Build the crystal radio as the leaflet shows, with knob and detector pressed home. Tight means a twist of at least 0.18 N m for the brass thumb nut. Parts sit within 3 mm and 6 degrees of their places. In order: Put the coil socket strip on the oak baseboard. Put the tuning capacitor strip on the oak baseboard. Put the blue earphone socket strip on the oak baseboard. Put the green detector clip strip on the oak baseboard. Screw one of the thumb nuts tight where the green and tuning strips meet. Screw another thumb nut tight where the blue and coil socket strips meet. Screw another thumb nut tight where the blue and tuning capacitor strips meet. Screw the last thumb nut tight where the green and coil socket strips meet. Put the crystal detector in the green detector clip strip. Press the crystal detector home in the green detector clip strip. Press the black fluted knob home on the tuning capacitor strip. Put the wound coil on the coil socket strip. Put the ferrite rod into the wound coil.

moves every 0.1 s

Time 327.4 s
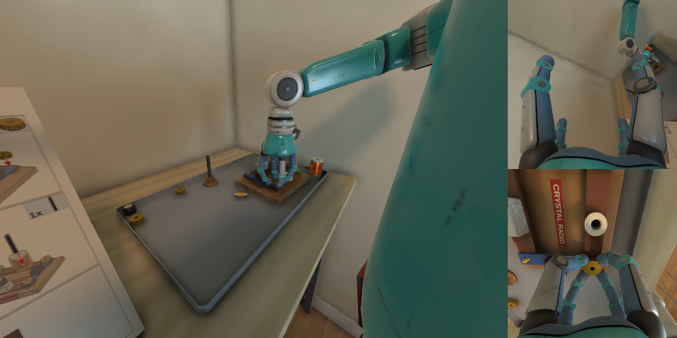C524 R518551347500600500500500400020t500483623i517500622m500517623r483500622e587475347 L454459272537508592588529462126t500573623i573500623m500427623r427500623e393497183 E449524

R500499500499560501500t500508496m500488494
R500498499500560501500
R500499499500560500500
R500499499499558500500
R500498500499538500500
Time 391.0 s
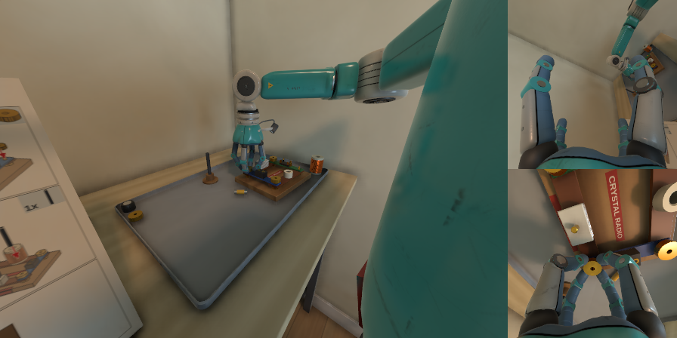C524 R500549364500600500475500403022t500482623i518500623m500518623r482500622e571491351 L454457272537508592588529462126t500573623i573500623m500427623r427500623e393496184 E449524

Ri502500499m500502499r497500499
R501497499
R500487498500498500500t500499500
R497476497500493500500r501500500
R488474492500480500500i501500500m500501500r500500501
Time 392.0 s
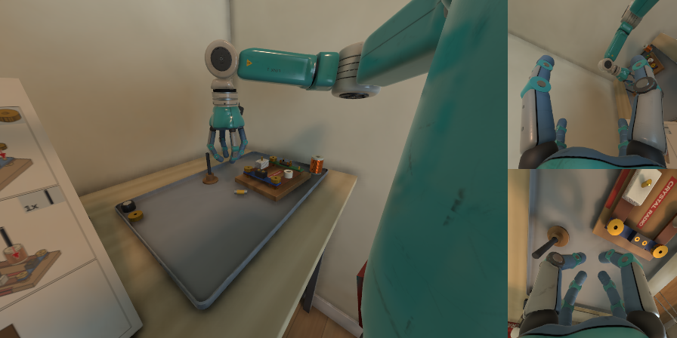C524 R486537355501600499554499416030t500478623i521500623m500522623r479500623e559489353 L454457272537508592588529462126t500573623i573500623m500427623r427500623e393496184 E449524

R477497483500459500500
R477498483500458500500
R476498483500458500500
R476499482500459500500r499500501
R477499482500459500500
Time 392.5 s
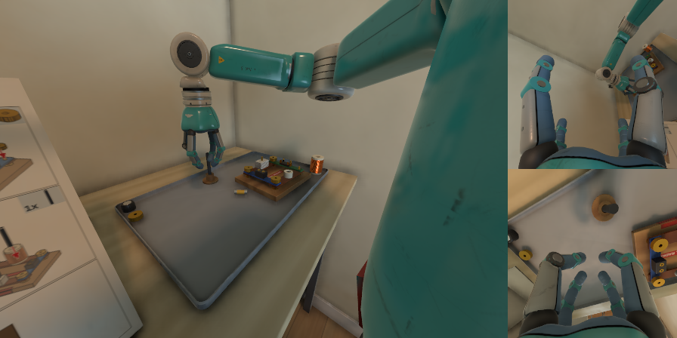C524 R473537345501600500597499478030t500478623i522500623m500522623r478500623e546490353 L454457272537508592588529462126t500573623i573500623m500427623r427500623e393496184 E449524

R478498483500458500500
R477498483500458501500
R477499483500459501500
R477499483500458500500
R477499483500458500500
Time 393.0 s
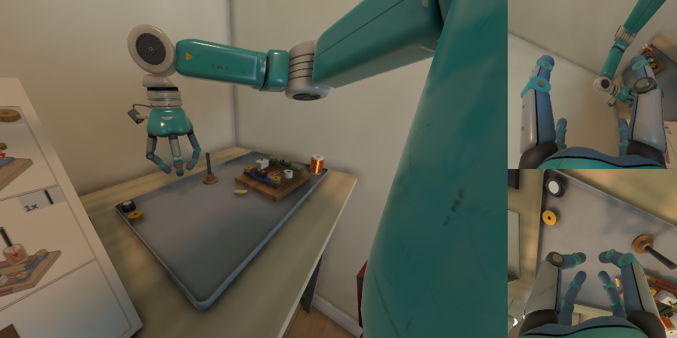C524 R460537336501600499585500553030t500478623i522500623m500522623r478500624e532490350 L454457272537508592588529462126t500573623i573500623m500427623r427500623e393496184 E449524

R476499483500458500500
R476500483500458500500
R477502483500458501500
R477504483500459501500
R478509484500460500500
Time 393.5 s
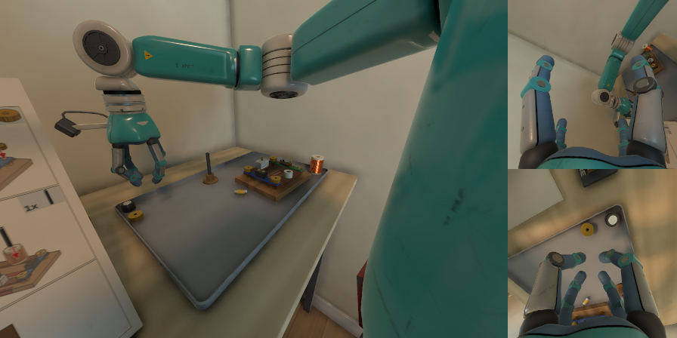C524 R447539327501600499524501597030t500478623i522500623m500522623r478500624e518488345 L454457272537508592588529462126t500573623i573500623m500427623r427500623e393496184 E449524

R479513485500462500500
R486517489500473500500
R493518494500485501500
R498512497500494501500
hold
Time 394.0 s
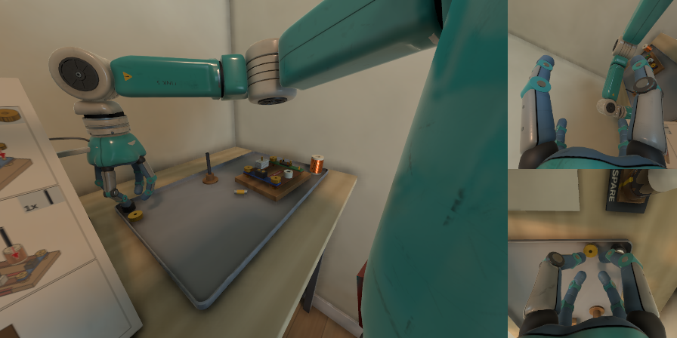C524 R441547323500600499489501599030t500478623i522500623m500522623r478500624e512491341 L454457272537508592588529462126t500573623i573500623m500427623r427500623e393496184 E449524

hold
hold
R501486500500506502500i499500499m500499499r502500499
R500475500500513504500i501500500m500500501r501500500
R498473501499523508500i501500500m500500501
R498479502497532511500i501500500m500500501e514502508
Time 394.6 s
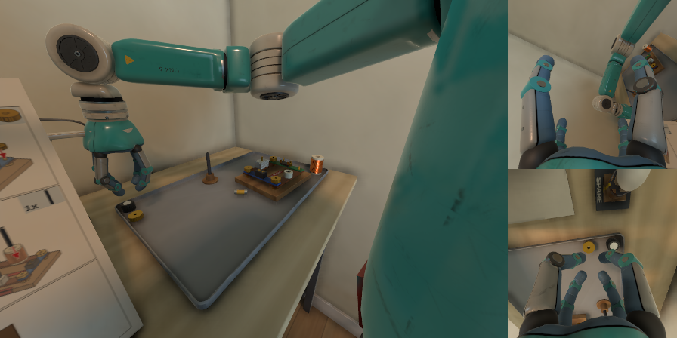C524 R441540324494600499508501600030t500478623i522500623m500522623r479500623e514489343 L454457272537508592588529462126t500573623i573500623m500427623r427500623e393496184 E449524

R498485502495537513500e516508507
R498490502493537513500m500500499
R497493502491538513500
R497496501490537512500
R497497502488536512500
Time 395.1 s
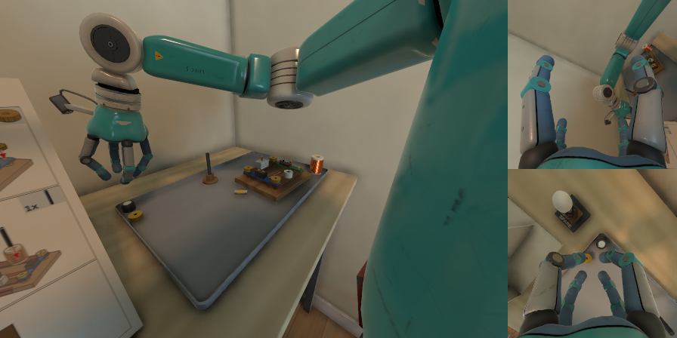C524 R438535325470595499568522570029t500478623i522500623m500521623r479500624e523494346 L454457272537508592588529462126t500573623i573500623m500427623r427500623e393496184 E449524

R497498502486535513500
R498499502484535513500
R498499501483534512500
R497499501481533512500
R497499501480532512500e515528492
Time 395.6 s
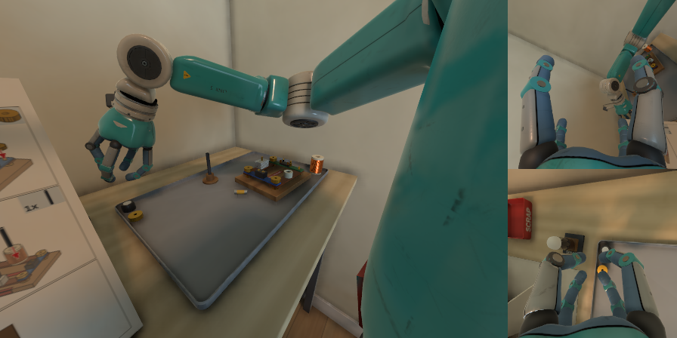C524 R436535326448585498585552507030t500478623i522500623m500522623r479500624e532504346 L454457272537508592588529462126t500573623i573500623m500427623r427500623e393496184 E449524

R497500502478531512500
R497500502477530512500
R497499502478527511500
R498499500481521510500
R499499500486515507500
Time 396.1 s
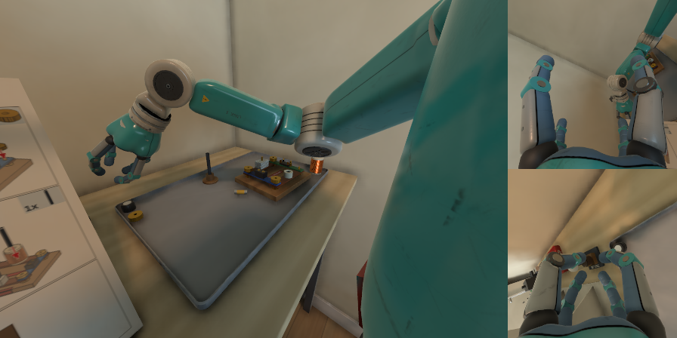C524 R434535328431572498561557445030t500478623i522500623m500522623r479500624e538519339 L454457272537508592588529462126t500573623i573500623m500427623r427500623e393496184 E449524

R499499500491509504500
R499499500496504502500
R500499500
hold
R501498499500500500500
hold
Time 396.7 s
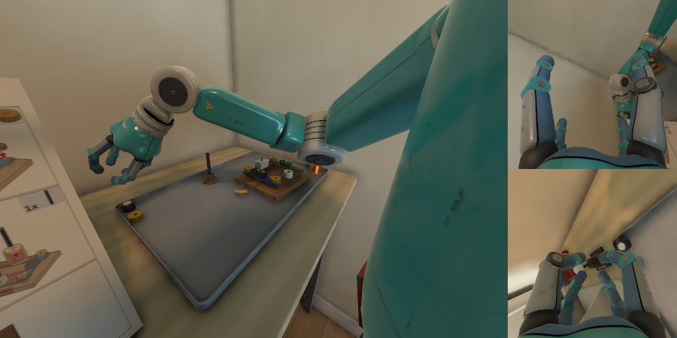C524 R433535328428569498554554435030t500478623i522500623m500522623r479500624e539521338 L454457272537508592588529462126t500573623i573500623m500427623r427500623e393496184 E449524

Rt500500501i500500501r499500500
Rt500493503i511500504m500507503r488500503
Rt500476505i534500504m500524505r463500503
Rt500462503i556500496m500540503r444500496
Rt500458498i556500488m500544498r439500484
Ri545500482m500532495r456500483
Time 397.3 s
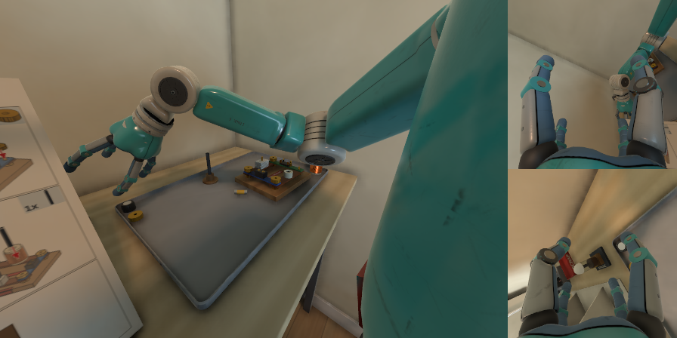C524 R433535328428569498554554435098t500444627i569500625m500555628r430500624e539521338 L454457272537508592588529462126t500573623i573500623m500427623r427500623e393496184 E449524

Rt500483496
Ri513500491r490500493
Rt500497499i507500495r495500496
R501499499500500499500t500504500m500496500
R504502497498502490500t500512500m500488500
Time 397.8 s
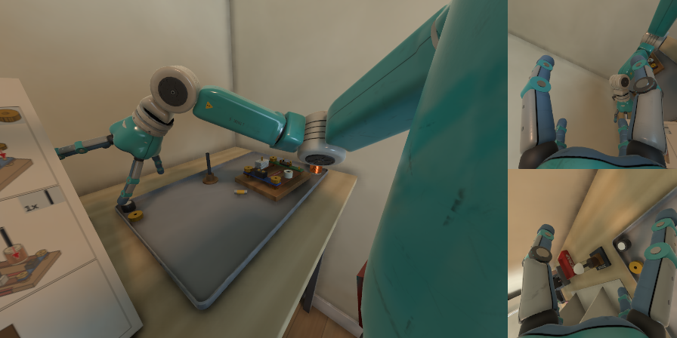C524 R433535328428570498554554435126t500428624i596500609m500571623r405500609e539521338 L454457272537508592588529462126t500573623i573500623m500427623r427500623e393496184 E449524

R507505494495505479500t500512500m500488500r499500499
R510507492494508470500t500510499m500489499
R512510491494509465500t500507499m500489499
R512512490495509465500t500506500m500489500
R511514490496509467500t500505500m500488500e462480492
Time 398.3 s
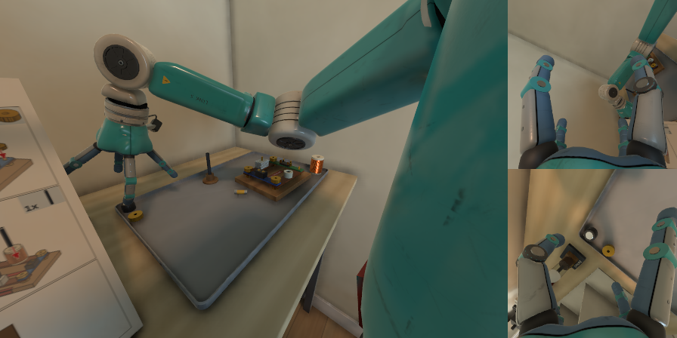C524 R439541323473596496563515424096t500444623i596500609m500553623r405500610e521512338 L454457272537508592588529462126t500573623i573500623m500427623r427500623e393496184 E449524

R507516494498506478500t500506500m500487500e477485496
R504516498499503490500t500507500m500488500e492495498
R502511500t500508500m500488500
R501503499t500508500m500488500
Rt500508500m500488500
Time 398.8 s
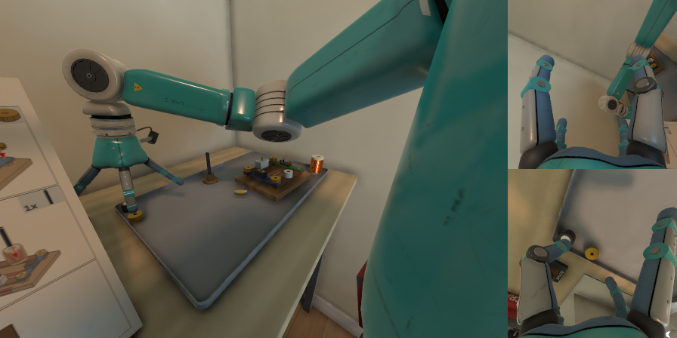C524 R442547322494600495560500420069t500454623i596500609m500536623r405500610e515508336 L454457272537508592588529462126t500573623i573500623m500427623r427500623e393496184 E449524

Rt500508500m500488500
Rt500512500m500490500
Rt500512500m500495500
Rt500512500m500496500
Rt500508499m500497499
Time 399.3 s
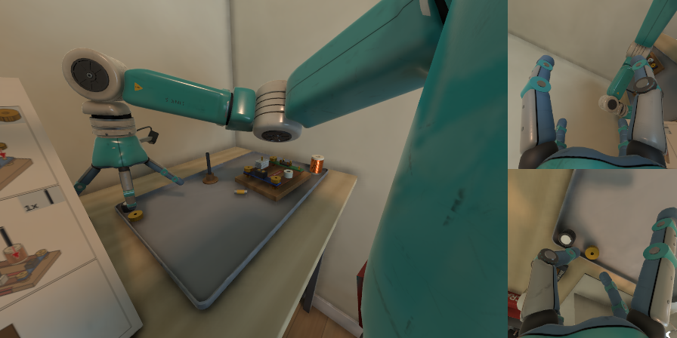C524 R442547322494600495560500420041t500469623i596500609m500524623r405500610e515508336 L454457272537508592588529462126t500573623i573500623m500427623r427500623e393496184 E449524

Rt500511496i499500501m500481493r501500500
Rt500504500i500500499m500499500r499500499
Rt500507498i499500500m500491496r499500499
Rt500516494i497500503m500483490r501500500
R500503499t500500501i502500498m500506502r497500497
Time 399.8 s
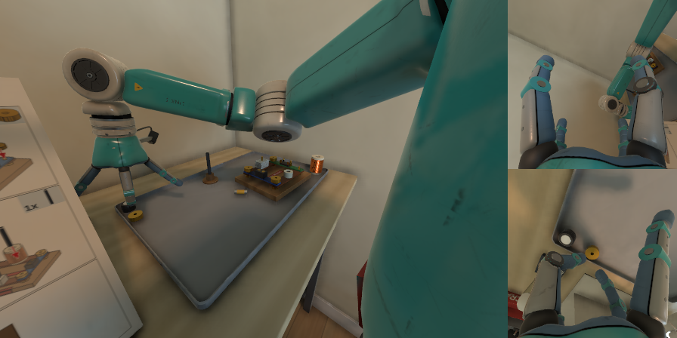C524 R442547322494600495560500420017t500482620i593500611m500512619r407500611e515508336 L454457272537508592588529462126t500573623i573500623m500427623r427500623e393496184 E449524

R500511499501500500500i502500498
R500517499i503500497
R500517499
R500513499r498500498
Rr498500498
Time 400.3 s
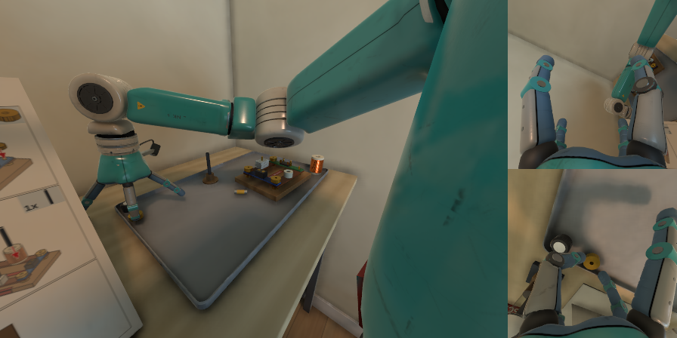C524 R441555321494600496560500420030t500478623i596500609m500522623r407500612e516511335 L454457272537508592588529462126t500573623i573500623m500427623r427500623e393496184 E449524

R501500499
Rr496500496
hold
R500499500
R500501500
R500502499
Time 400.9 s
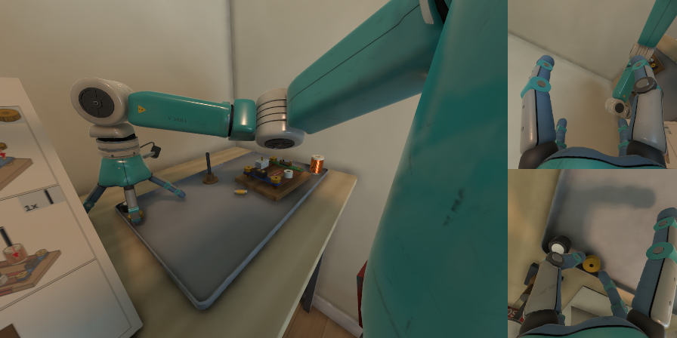C524 R441556321494600496560500420031t500478623i596500609m500522623r408500612e516511334 L454457272537508592588529462126t500573623i573500623m500427623r427500623e393496184 E449524

R501503499
R501502499
R502501498
R502501498
hold
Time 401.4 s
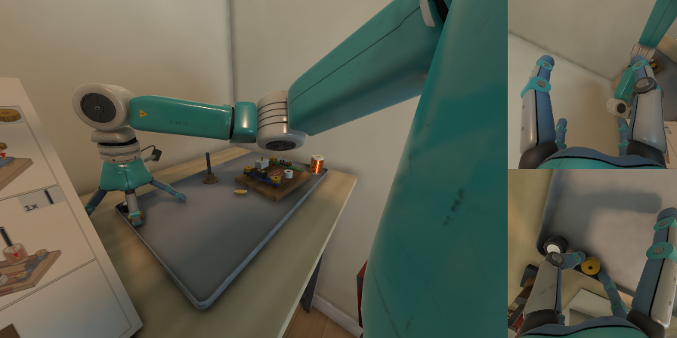C524 R442558321493600496560501420031t500477623i596500609m500522623r408500612e516512334 L454457272537508592588529462126t500573623i573500623m500427623r427500623e393496184 E449524

hold
hold
Rt500505500m500496500
hold
Rm500496500
Rt500505497i499500501m500492496r497500497
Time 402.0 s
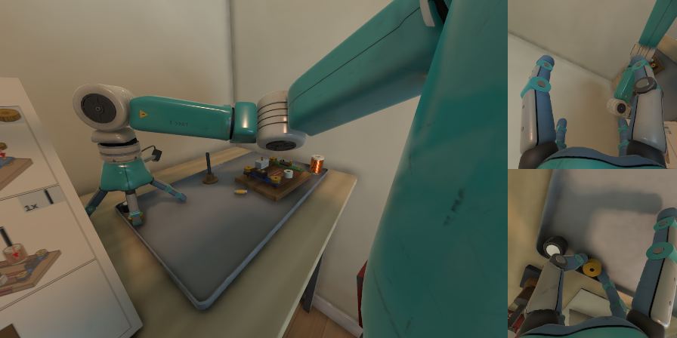C524 R442558321494600496560500420024t500482623i596500609m500519623r408500612e517512334 L454457272537508592588529462126t500573623i573500623m500427623r427500623e393496184 E449524

Rt500514493i496500503m500479489r499500499
Rt500518490i495500504m500474485r502500502
R501492500t500519489i495500504m500474483r504500503
R502479500i495500504m500474484r504500503
R508467503500504500500i495500504m500476485r504500503
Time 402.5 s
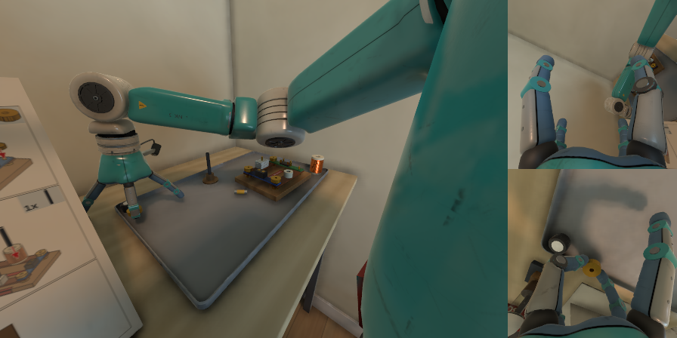C524 R442552321494600496560501420019t500483622i590500613m500516621r412500616e516511335 L454457272537508592588529462126t500573623i573500623m500427623r427500623e393496184 E449524

R519461508500510500500t500517490i494500504r504500502e512485516
R530463514500516499500i494500504m500476486r503500502e524477524
R540471519500522499500i494500504e536471530
R547481522499525499500i494500503r504500502e545475527
R551489524499527498500i494500503r503500502e550486520
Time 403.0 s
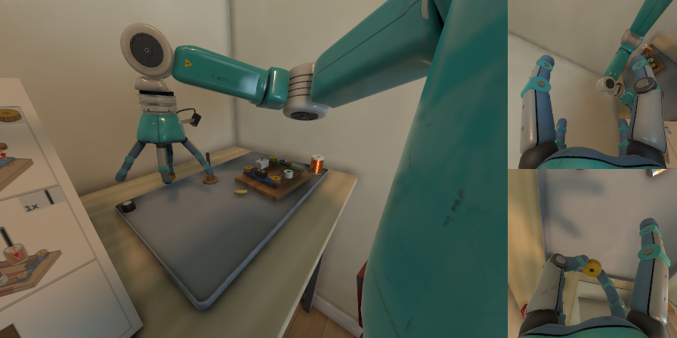C524 R462538331494600498527500404019t500484622i581500619m500516622r417500619e532499347 L454457272537508592588529462126t500573623i573500623m500427623r427500623e393496184 E449524

R552493525500528499500t500516491i494500503m500477486
R553497525500528499500i495500503r503500501
R553498525500529499500r501500500
R553499526500529499500
R554499526500529500500r503500501
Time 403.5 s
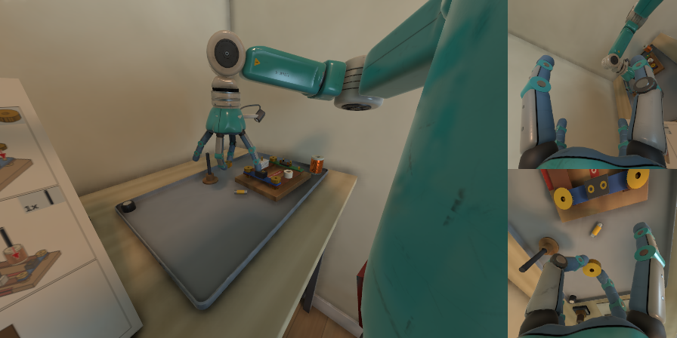C524 R490537345495600502473500404019t500484622i576500622m500516622r420500620e561495352 L454457272538508592588529462126t500573623i573500623m500427623r427500623e393496184 E449524

R554499526500529500500
R554498526500529500500
R553498526501529500500m500477487r503500501
R553499525501529500500
R553500525501528500500
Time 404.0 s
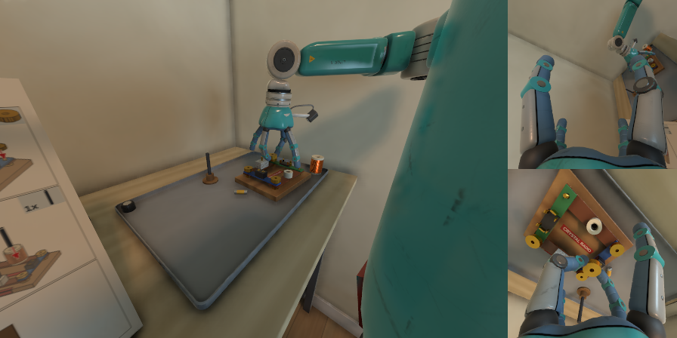C524 R519537359497600505427501432019t500484622i576500622m500517622r424500621e590480346 L454457272538508592588529462126t500573623i573500623m500427623r427500623e393496184 E449524

R550502525501527501500
R545507522501524501500t500515492m500478487
R536512517501519501500
R523517510500512500500
R512517505500506500500
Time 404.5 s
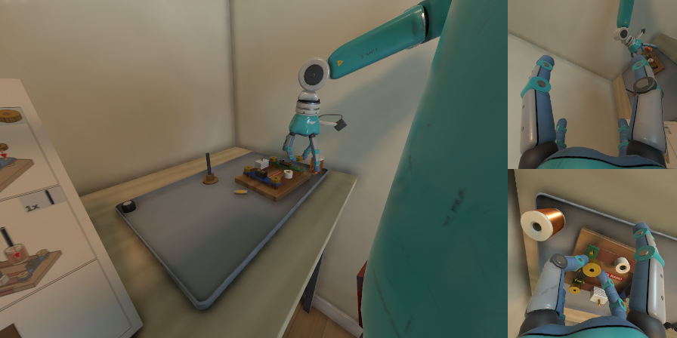C524 R538544369498600507408501461019t500484622i576500622m500517622r425500622e600460338 L454457272537508592588529462126t500573623i573500623m500427623r427500623e393496184 E449524

R505509502
R502501500
hold
Rt500514493m500479488
hold
R501501498
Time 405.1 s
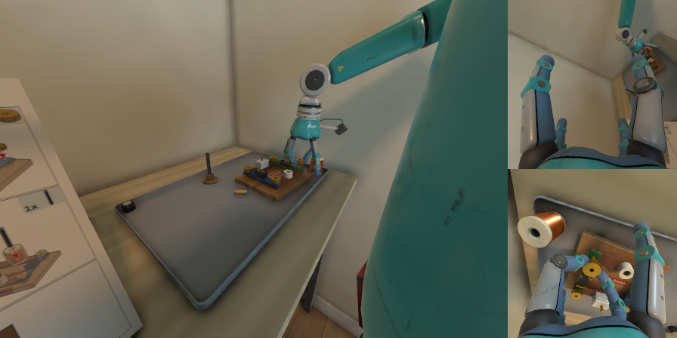C524 R538545369497600508408501462020t500483622i576500622m500516622r425500622e600462338 L454457272537508592588529462126t500573623i573500623m500427623r427500623e393496184 E449524

R501503498m500480488
R501504499
R500503500t500513493m500481489
R500503500
R501502499
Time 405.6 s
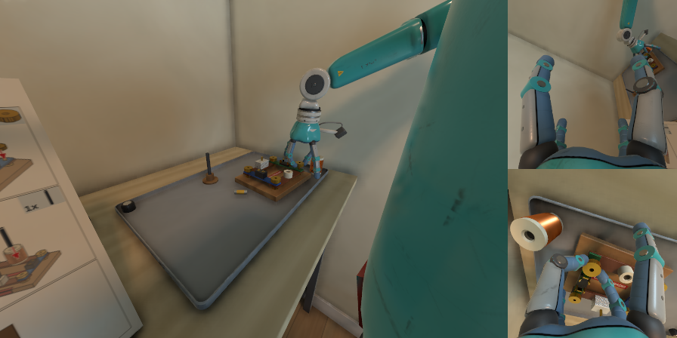C524 R538548369497600508408501462020t500483622i576500622m500516622r425500622e601465338 L454457272537508592588529462126t500573623i573500623m500427623r427500623e393496184 E449524

R501502499
R501502499
R501502499
R501501499
R501502499
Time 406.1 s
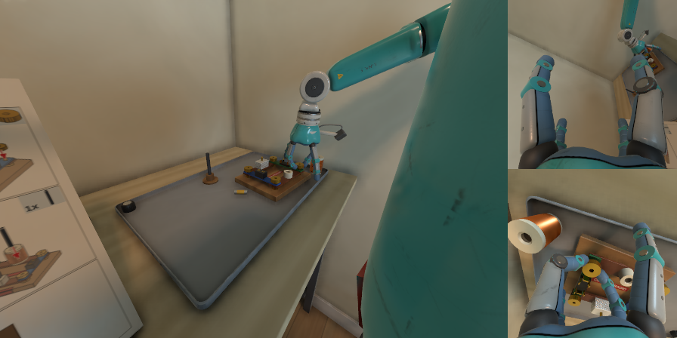C524 R539549369497600508408501462019t500483622i576500622m500516622r425500622e601466339 L454457272537508592588529462126t500573623i573500623m500427623r427500623e393496184 E449524

R501503499
R500499500t500514492m500480489
hold
R501499499
R501499499
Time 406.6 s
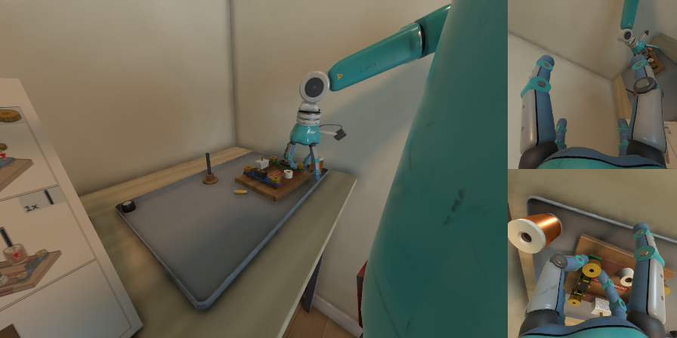C524 R539549369498600508408501462019t500483622i576500622m500516622r425500622e601466339 L454457272537508592588529462126t500573623i573500623m500427623r427500623e393496184 E449524

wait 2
Rt500513493m500482490
Rt500506497m500491496
Rt500499500m500501500
Rt500498500m500502500
Rt500497500m500503500
hold
Rt500498500i501500499m500502500r499500499
Rt500498500i507500496m500502500r493500497
Rt500498501i512500493m500503501r489500494
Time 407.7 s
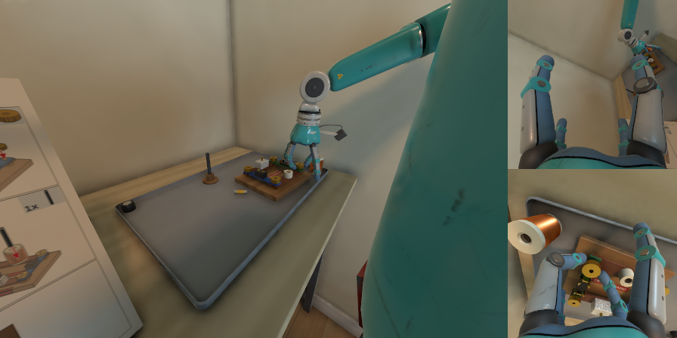C524 R539549368498600508408501462028t500479622i577500621m500520622r423500621e601466338 L454457272537508592588529462126t500573623i573500623m500427623r427500623e393496184 E449524

R500494500t500498501i512500493m500503501r485500491
R500486500t500498501i511500493
R501480499i510500493r492500494
R501478499i508500494r495500496
R500480500i506500495r496500497
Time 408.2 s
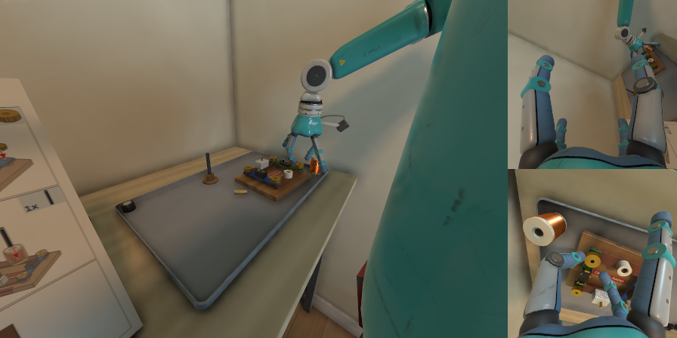C524 R539542368498600508408501462033t500477623i593500611m500523623r408500612e599455337 L454457272537508592588529462126t500573623i573500623m500427623r427500623e393496184 E449524

R500484500m500501500r498500499
R501489500r498500499
Rr498500499
R500498499r498500498
hold
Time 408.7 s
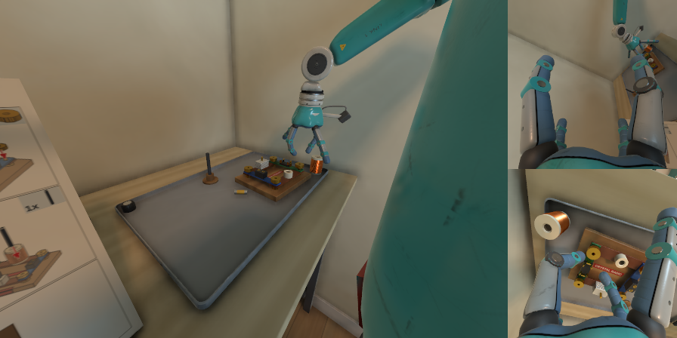C524 R539538368498600508408501462034t500477623i596500608m500524623r404500609e595446336 L454457272537508592588529462126t500573623i573500623m500427623r427500623e393496184 E449524

hold
Rt500496502i498500502m500504502r501500501
Rt500482504i492500506m500517504r505500504
Rt500465504i484500512m500535504r513500509
Rt500458499i479500513m500543499r519500511
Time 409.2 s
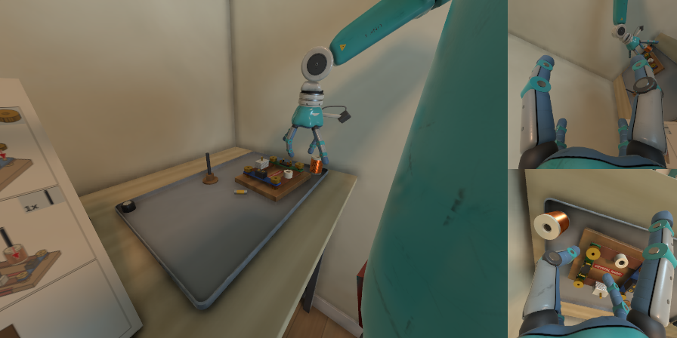C524 R539538368497600508408501462064t500461627i590500614m500538627r411500614e595447336 L454457272537508592588529462126t500573623i573500623m500427623r427500623e393496184 E449524

Ri483500510m500535496r517500509
Rt500481495
Rt500492497i495500502
hold
Rt500501500i497500500m500500499r502500500
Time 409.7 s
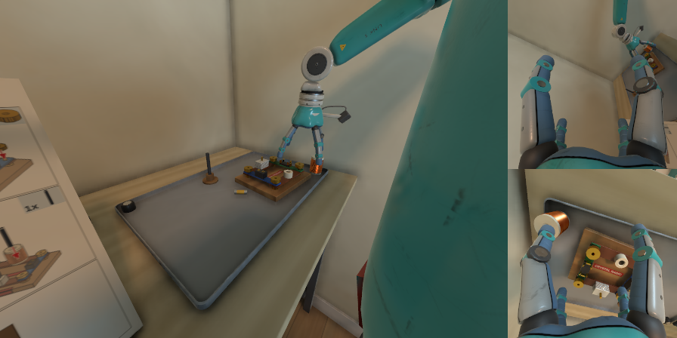C524 R539538368497600508408501462126t500428623i573500623m500572623r427500623e595447336 L454457272537508592588529462126t500573623i573500623m500427623r427500623e393496184 E449524

R501499500500488499500t500513500i490500500m500491500r510500500
R501500500500470498500i488500500m500488500r512500500
R500500500501460497500i489500500m500489500r511500500
R500500500501457496500t500506499i490500499m500490499r510500499
R500500499501457496500t500505500i490500500m500489500r511500500
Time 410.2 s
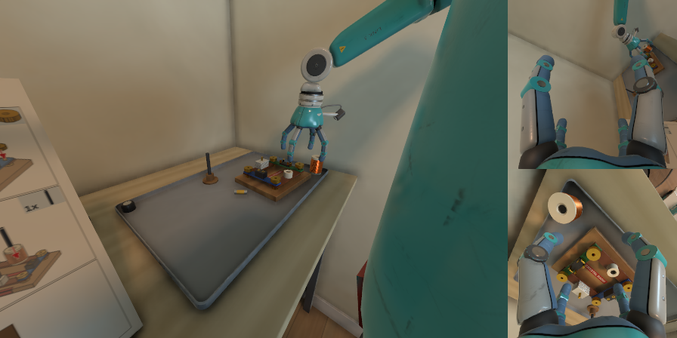C524 R539538368498600507440504420104t500441623i559500624m500559623r441500624e597450337 L454457272537508592588529462126t500573623i573500623m500427623r427500623e393496184 E449524

R501500500501457497500t500505500i489500500m500489500r511500500
R501500500500457497500t500505500i488500500m500488500r512500500
R500500500500456497500t500507500i489500500m500489500r511500500
R500500500500457497500t500508500i489500500m500488500r511500500
R501500500501457497500t500508500i488500500m500488500r512500500
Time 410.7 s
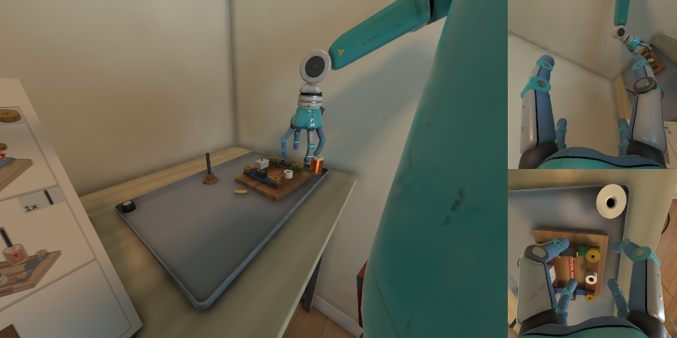C524 R539539368498600505516505401079t500450623i543500623m500543623r457500623e598453337 L454457272537508592588529462126t500573623i573500623m500427623r427500623e393496184 E449524

R500500499501457498500t500508500i488500500m500488500r512500500
R500500499500456498500t500508500i488500500m500488500r512500500
R500500500500457497500t500512500i487500500m500487500r513500500
R501500500501457497500t500512500i489500500m500489500r511500500
R501500500501456498500t500512500i494500500m500494500r506500500e503506500
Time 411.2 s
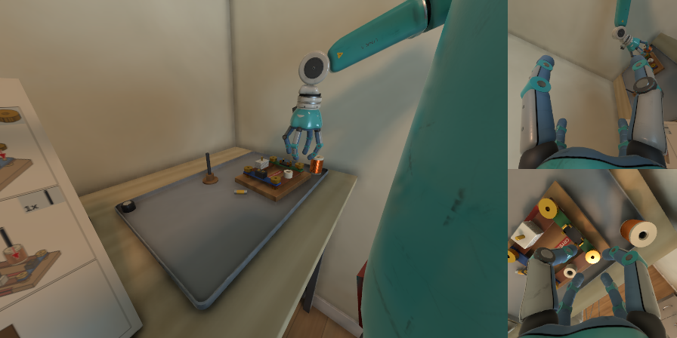C524 R538540369499600504582504443047t500465623i526500624m500526624r474500624e599456337 L454457272537508592588529462126t500573623i573500623m500427623r427500623e393496184 E449524

R501499499500456498500t500513500i495500500m500496500r504500500
R501500499500457498500t500506498i490500496m500490496r510500496
R500500500500457498500t500501500i498500500m500498500r502500500
R500500500500457498500t500504499i495500498m500495498r505500498
R500501500500457498500t500515495i483500492m500483492r517500492
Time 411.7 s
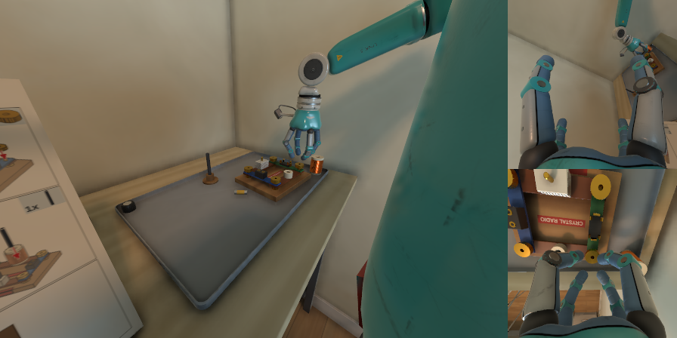C524 R539540368499600503598501521031t500474623i519500622m500519622r481500622e600459338 L454457272537508592588529462126t500573623i573500623m500427623r427500623e393496184 E449524

R501501500500457498500t500504501i503500501m500503501r497500501
R501500500500456498500t500498501i506500502r494500502
R500500500500457499500t500494502
R500500499500457499500t500497501
R501500499500456499500
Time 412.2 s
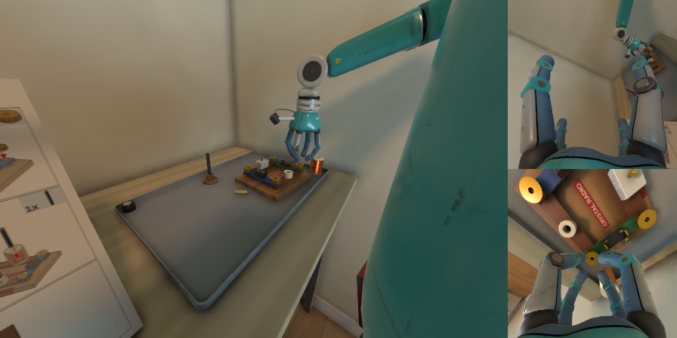C524 R539541369499600502553499585029t500478623i521500623m500521623r479500623e600462338 L454457272537508592588529462126t500573623i573500623m500427623r427500623e393496184 E449524

R500500500500456499500
R500500500499457499500
R501500500499456499500
R501501499500457499500
R500501499500458499500
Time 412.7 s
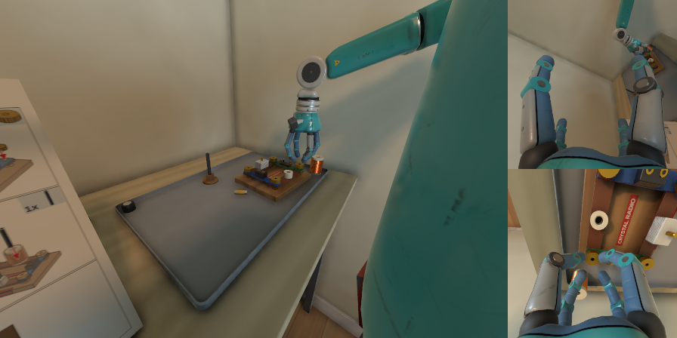C524 R539542369500600500475500597030t500478623i522500623m500522623r478500623e600464339 L454457272537508592588529462126t500573623i573500623m500427623r427500623e393496184 E449524

R500501500500464499500
R501502500500473500500
R501502500500485500500
hold
R500499500500499500500
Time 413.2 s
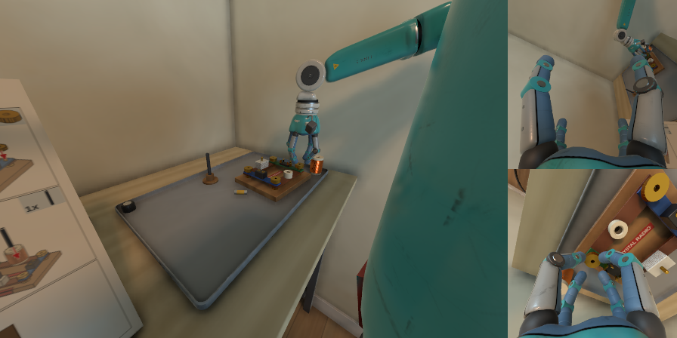C524 R539543369500600500438500579030t500478623i522500623m500522623r478500623e601466339 L454457272537508592588529462126t500573623i573500623m500427623r427500623e393496184 E449524

hold
Ri501500500m500501500r499500500
R500502500500488500500
R500507500500471500500
R500510500500473500500
